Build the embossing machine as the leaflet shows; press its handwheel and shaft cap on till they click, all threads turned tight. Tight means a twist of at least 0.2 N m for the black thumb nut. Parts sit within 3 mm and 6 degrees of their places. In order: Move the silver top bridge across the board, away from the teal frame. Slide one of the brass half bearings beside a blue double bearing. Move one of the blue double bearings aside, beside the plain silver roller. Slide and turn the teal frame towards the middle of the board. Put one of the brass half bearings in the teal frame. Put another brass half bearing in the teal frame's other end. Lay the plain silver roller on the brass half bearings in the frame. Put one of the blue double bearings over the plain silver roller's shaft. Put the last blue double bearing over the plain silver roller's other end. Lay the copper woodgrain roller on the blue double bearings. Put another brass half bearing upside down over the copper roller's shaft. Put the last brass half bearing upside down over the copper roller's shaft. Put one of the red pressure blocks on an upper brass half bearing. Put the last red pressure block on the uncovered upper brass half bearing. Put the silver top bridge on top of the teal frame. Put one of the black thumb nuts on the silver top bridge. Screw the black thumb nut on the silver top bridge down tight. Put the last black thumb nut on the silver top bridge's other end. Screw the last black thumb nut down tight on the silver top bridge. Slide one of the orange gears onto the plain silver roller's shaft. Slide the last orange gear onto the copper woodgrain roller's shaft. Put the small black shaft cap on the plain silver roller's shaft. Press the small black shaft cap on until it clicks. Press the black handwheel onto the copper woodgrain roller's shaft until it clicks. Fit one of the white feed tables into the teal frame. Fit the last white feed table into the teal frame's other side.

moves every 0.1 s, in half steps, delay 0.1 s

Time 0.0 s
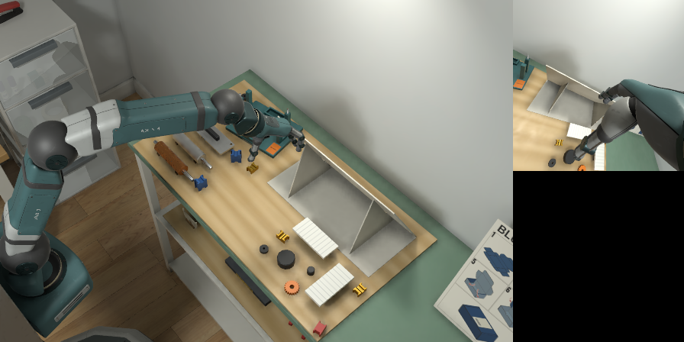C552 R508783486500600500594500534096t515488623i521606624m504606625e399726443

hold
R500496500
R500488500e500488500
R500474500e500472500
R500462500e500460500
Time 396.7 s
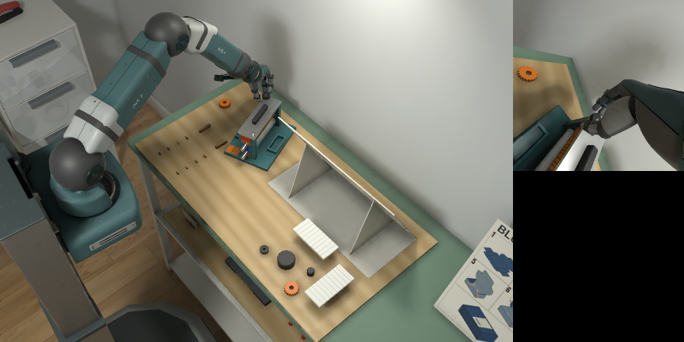C552 R502834587519598492536500593026t526526624i521568625m504568625e450717514

R508502499i500496500m500496500
R506502499t488505500i500496500m500501500
Rt488505500i500496500m500501500
Rt488506500i500501500
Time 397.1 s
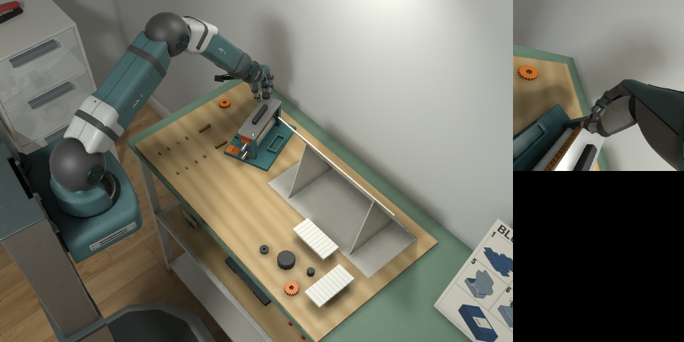C552 R502834587520598492535500594022t527528625i521563625m504566625e450717514

Rt488506500i500501500
Rt488507499
Rt488507499
Rt488507499
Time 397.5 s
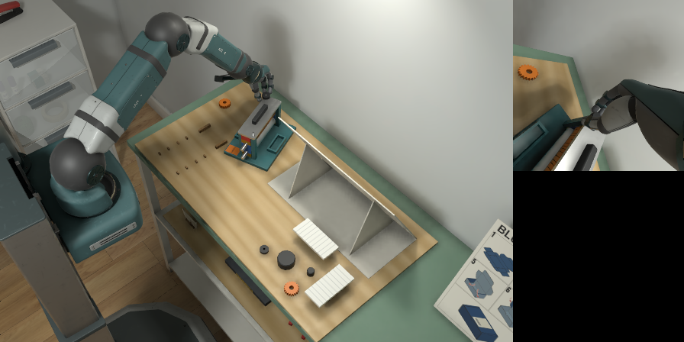C552 R502834587520598492535500594018t527532625i521564625m504567625e450717514

hold
Rt489505500
Rt489503500
Rt490512496i499492498m500496499
Rt492524489i499484495m500492497
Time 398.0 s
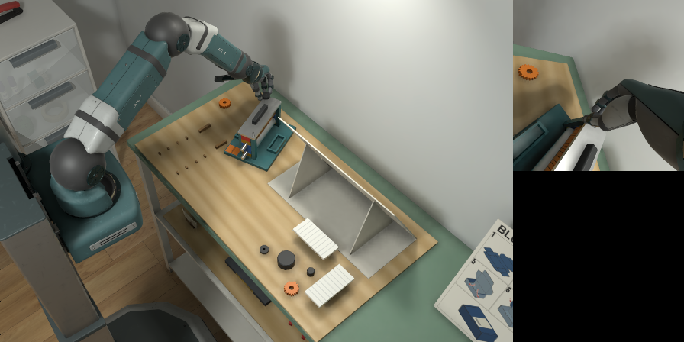C552 R502834587520598492535500594013t526537625i521564625m504567625e450717514

Rt494532483i499479491m500488495
Rt495530484i499481492
Rt494524487i499482492m501490496
Rt493514492
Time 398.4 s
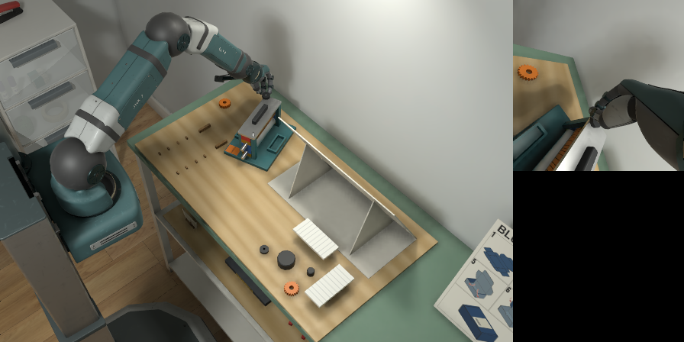C552 R502834588520598492535500594000t526554618i521557623m504562624e450717515

hold
Rt493514492i499484493
Rm500492497
R507498493503512508500
R507498493507522515500t493514492i500483493
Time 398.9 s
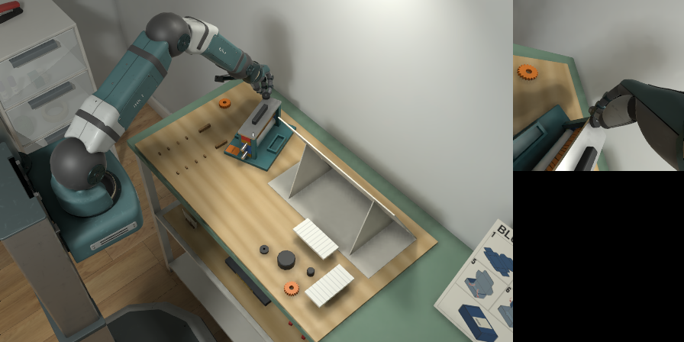C552 R503834588520598492535500594000t527554618i520558624m504562624e450717515

R509498492509526517500
R509498492509528517500
R507498491509528517500
R505498491511528516500t493515492
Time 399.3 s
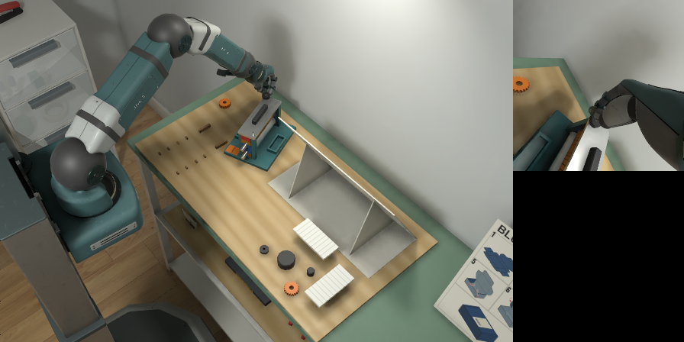C552 R503834588507600496551500586000t527554618i522558624m504561624e451717514

R505498491511528516500
R505500491511528516500i498482492
R505500491512528514500i498481492m501492497
R502500489514528514500
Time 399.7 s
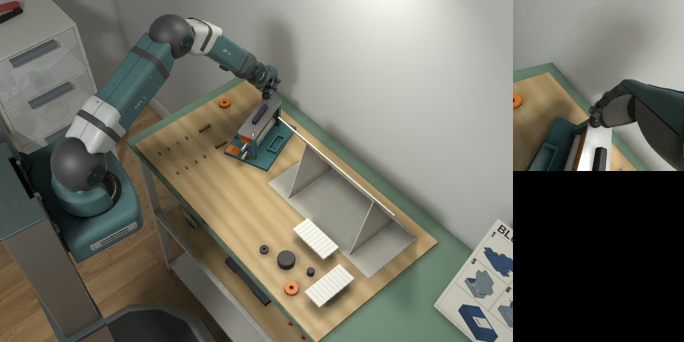C552 R503834588496600504567500575000t526555618i520558624m504561623e452717514

R502500488514528514500
R502500488514528514500
R502500488514528514500
R500500488514526514500t495515491
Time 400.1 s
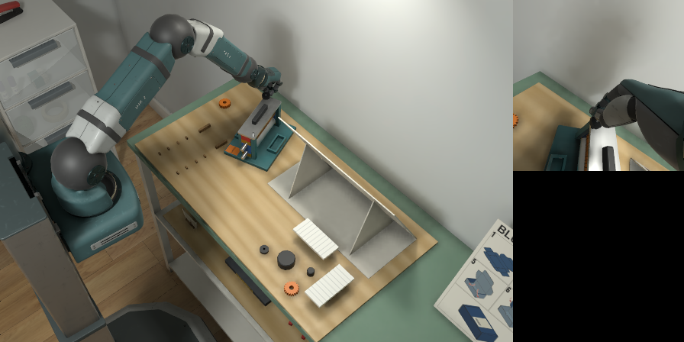C552 R504834588489598516579499561000t525555619i519557624m505560624e452717513

R500500488510518509500
hold
hold
hold
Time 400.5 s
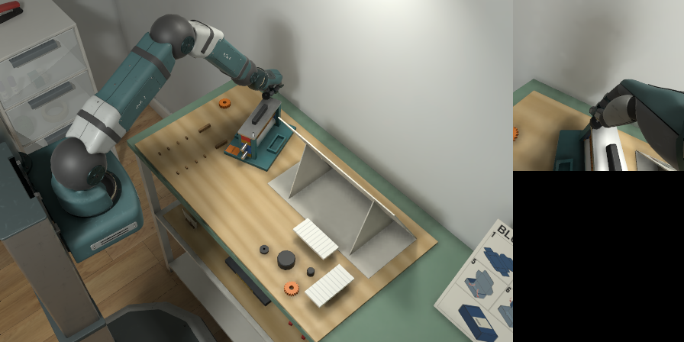C552 R504833588486596523585500553000t526555618i518557624m505561624e453717513

Rt496513492
Rt493502498i502490496m499497499
Rt490482505i502503500m499505501
R498502490t489470506i501512501m499509501
Rt489470505i501513501m500509501
Rt489473504m500505501
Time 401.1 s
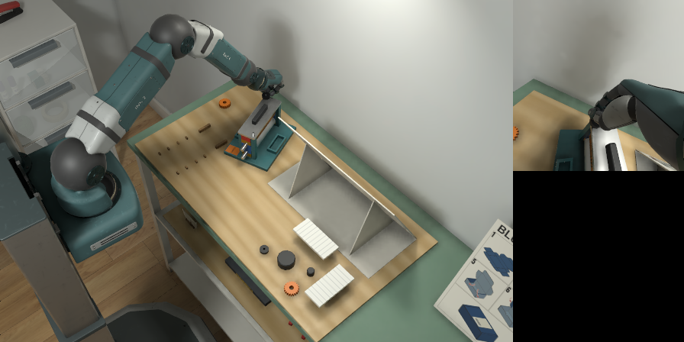C552 R504833588486596523585499553002t525547620i520562624m504565625e453716513

Rt489477502
Rt494490501i501500500
Rt500500501
Rt502505500
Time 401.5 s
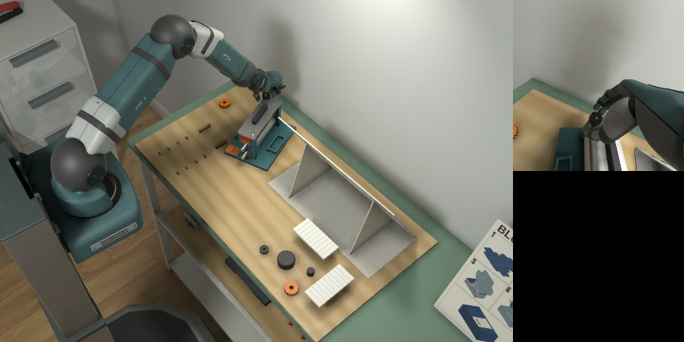C552 R504834587486596522585500553037t513518624i521571625m504571626e453717512

Rt502505500
hold
hold
R500500500493490495500
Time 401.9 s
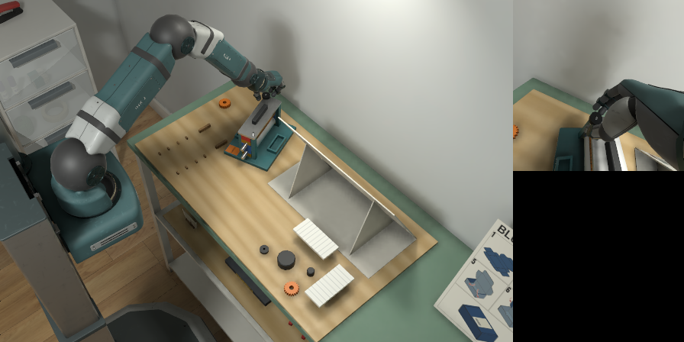C552 R504834587486596523585500553032t515523624i521570625m504571626e453716512

R500500500486480490500
R500500502484474488500
R498500502486474486500
R498498502486474486500
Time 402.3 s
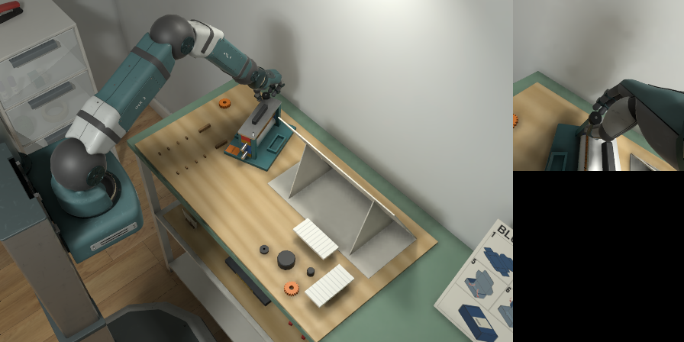C552 R504834587489598513578500562032t515523624i521570625m504571626e453717513

R498500500486474486500
R498500502488474486500
R498500500489474486500
R500500500489474486500t495501500
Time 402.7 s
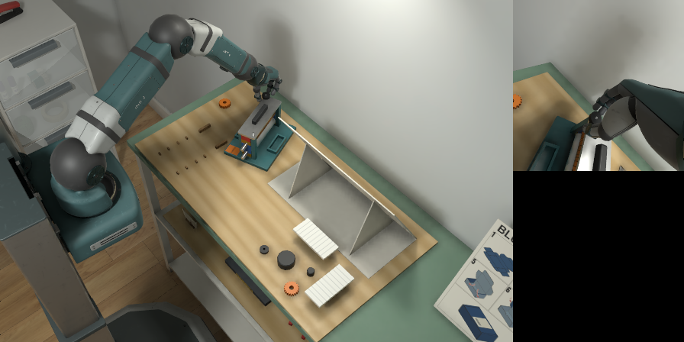C552 R503834587497600502565500576032t519523625i521570625m504571626e452717513

R500500500489474486500t493501500
R500500500491474485500t491500499
R502502498491474483500t489500499
R502502498491474483500t487500499
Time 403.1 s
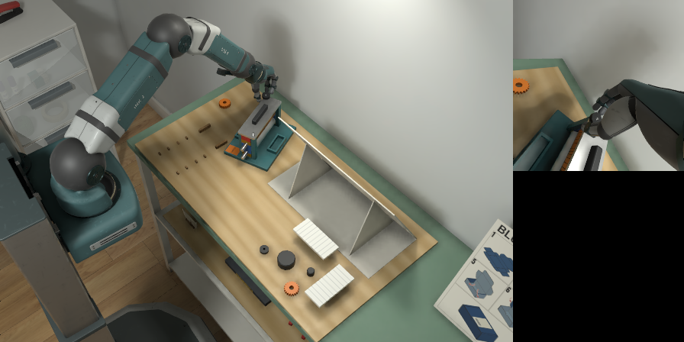C552 R503834587508600495550500587032t522524625i521570625m504571626e451717514

R504502497493476483500t488503500i500495500m500494500
R508502497496484488500t490502500
Rt490503500i500495500m500494499
Rt489503500i500495500m500499499
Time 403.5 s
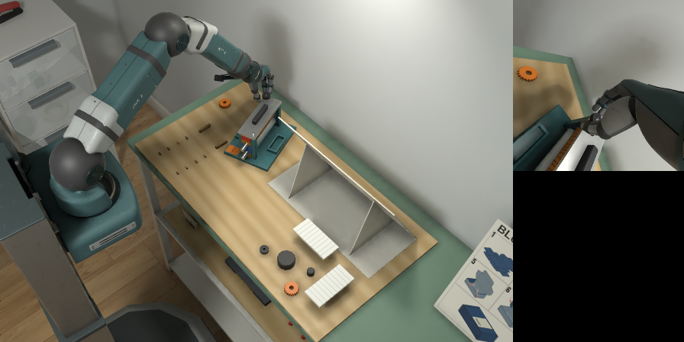C552 R502834587519598492536500593026t526526624i521567625m504567626e450717514

R508502499500498498500i500495500
R506502499t488503501i500497500
Rt488504500i500501500
Rt488505500
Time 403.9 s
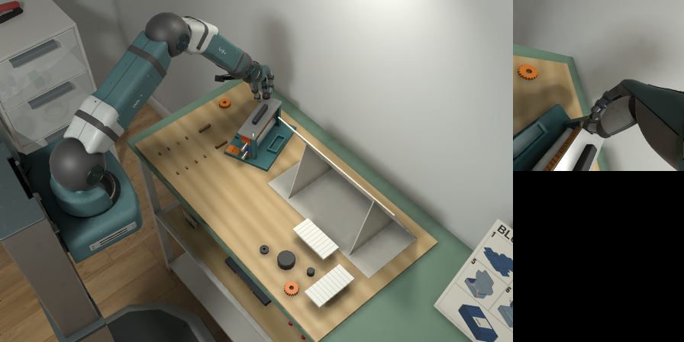C552 R503834587520598492535500594022t527527625i521563626m504566625e451717514

Rt488506500
hold
Rt487506500
Rt487506499
Rt487507499
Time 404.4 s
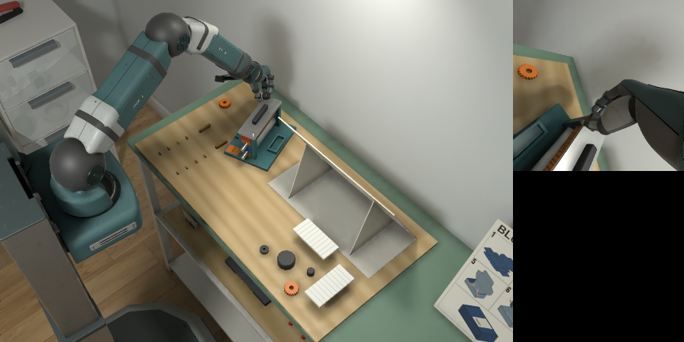C552 R503834587520598492535500594019t528531625i521564626m504566625e451717514

Rt488507499
Ri500499500
Rt488505500
hold
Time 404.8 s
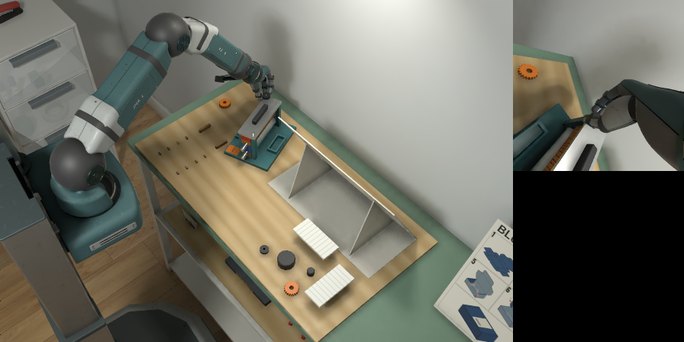C552 R503834587520598492535500594014t527536625i521564626m504566625e451717514

Rt489506498i499495499m500498500
Rt491518492i499487495m500494498
Rt493529486i499480492m500490496
Rt494530485i499479492m500489496
Ri499481493
Ri499483493
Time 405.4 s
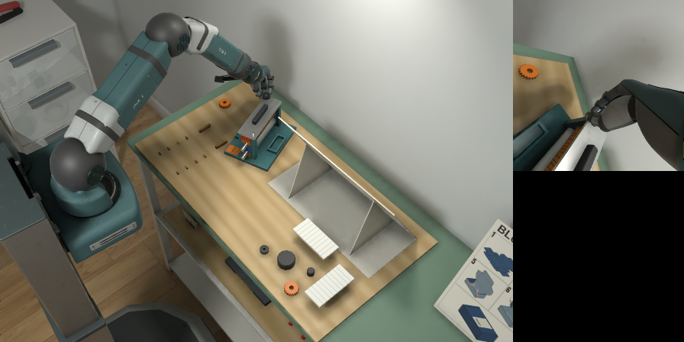C552 R503834587520598492535500594000t527549620i521558624m504563624e450717515

Rt493516491
Rt492516491i498482492m501492497
R505498493502504502500t492517491
R507498493503512508500
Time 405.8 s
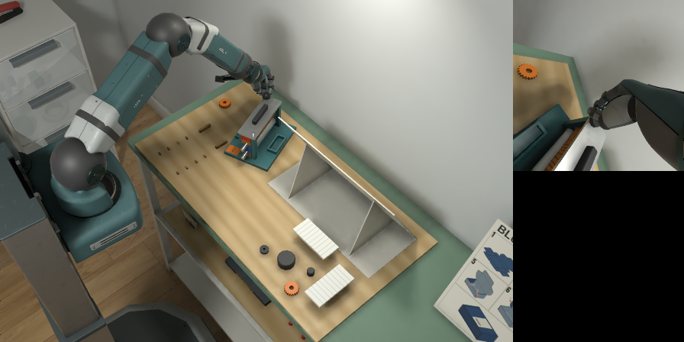C552 R503834587520598492534500594000t528552619i523558624m504562624e451717515

R507496493506522513500m501491497
R509496492509526517500
R509498492509528517500i498481492
R507498493509528517500m500491496
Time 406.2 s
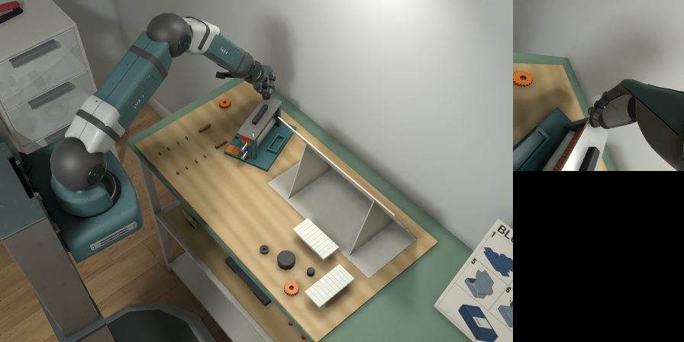C552 R503834587512599494545500589000t528553619i522558624m504562625e451717514

R507500491511528516500t492517491
R507500491511528516500m500491496
R507500491511528516500t492518490
R505500491513528516500i496480491
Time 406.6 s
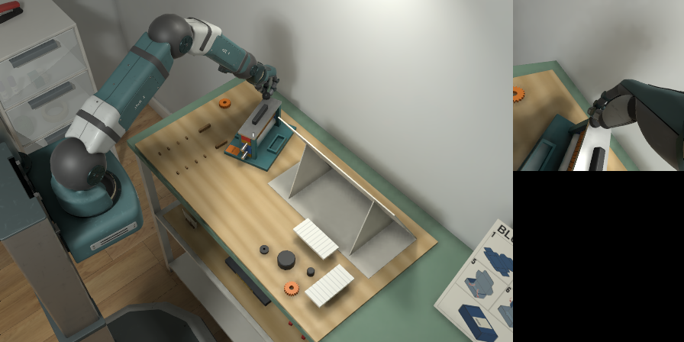C552 R503834588500600500561500579000t527552619i524558625m504561624e452717514

R504500489514528514500
R502500489514528514500
R502502489514528514500m500491497
R502502489514528514500
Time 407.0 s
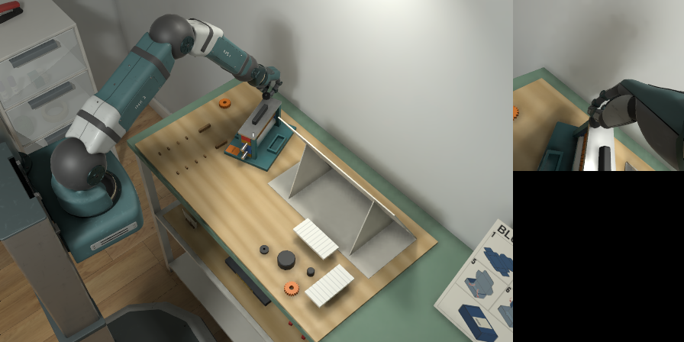C552 R504834588491599511575499566000t527552619i528558625m504561624e452717513

R500502490514526512500
R500502490510516509500t493519490m501491496
R498504490505508503500
hold
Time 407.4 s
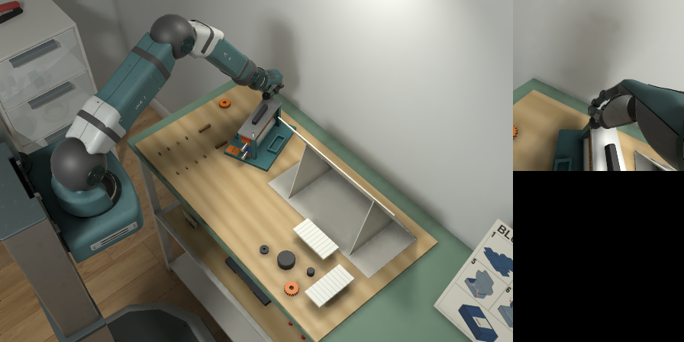C552 R504833588487597522584499554000t526552620i528558625m504560625e453716513

hold
Rt495518490i491480491
Rt494508496i492486494m500495498
Rt490487502i496500498m499503499
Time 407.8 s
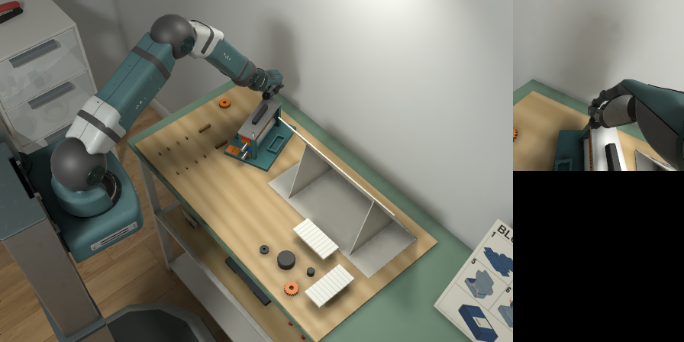C552 R504833588487596523585499553000t526553620i525559626m505561625e453716512

R499504492t490472505i501510500m499509501
Rt490471505i500511500m499509501
Rt488471505
Rt487474503m500502500
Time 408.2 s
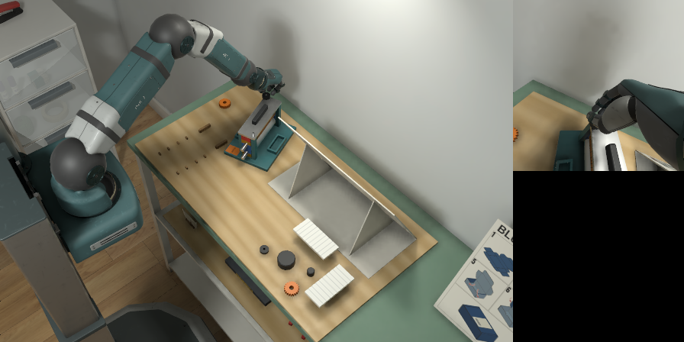C552 R504833588487596524585499553012t524541621i521567625m504568625e453716512

hold
Rt500499500
Rt503506500
hold
